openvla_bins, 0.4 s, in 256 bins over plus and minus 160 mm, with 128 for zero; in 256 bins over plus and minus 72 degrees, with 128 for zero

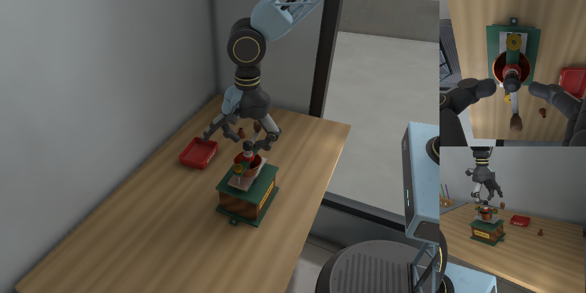R 74 -9 857, 6 77 63, -87 -27 40, 46, tips 0 -36 160, 30 114 165, 0 33 161, -30 114 165. Camera 767, -6 -77 -63

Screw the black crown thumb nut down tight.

111 131 126 128 128 128 103 128 127 130 128 132 125 128 131 132 128 131 125
